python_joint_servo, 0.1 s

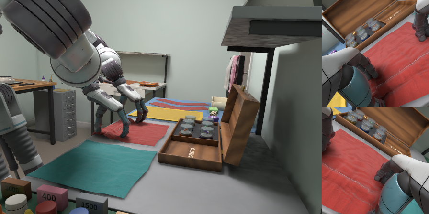R joints 78 28 -116 126 17 -96 124, 428 -6 800, 1 0 -100, 97 -23 1, 90, tips 21 2 154, 30 111 155, 6 113 154. L joints 44 62 -73 127 13 -55 64, 473 186 801, 1 -1 -100, -96 28 -2, 61, tips 21 -17 154, 30 -95 154, 6 -100 153. Torso joints 541. Camera 648 -845 1096, -3 98 -22, 100 5 6
right.servo_j([1.366, 0.489, -2.030, 2.193, 0.296, -1.678, 2.166])
right.gripper.move(0.090)
right.move_thumb(0.021, 0.002, 0.154)
right.move_index(0.030, 0.111, 0.155)
right.move_middle(0.006, 0.113, 0.154)
left.servo_j([0.774, 1.086, -1.281, 2.216, 0.223, -0.962, 1.115])
left.gripper.move(0.061)
left.move_thumb(0.021, -0.017, 0.154)
left.move_index(0.030, -0.095, 0.154)
left.move_middle(0.006, -0.100, 0.153)
torso.move(0.541)

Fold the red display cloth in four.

right.servo_j([1.366, 0.488, -2.032, 2.189, 0.289, -1.681, 2.167])
right.gripper.move(0.069)
right.move_thumb(0.022, 0.017, 0.154)
right.move_index(0.030, 0.105, 0.156)
right.move_middle(0.006, 0.108, 0.154)
left.servo_j([0.762, 1.089, -1.279, 2.215, 0.197, -0.952, 1.128])
left.gripper.move(0.052)
left.move_thumb(0.021, -0.021, 0.153)
left.move_index(0.030, -0.092, 0.154)
left.move_middle(0.006, -0.094, 0.154)
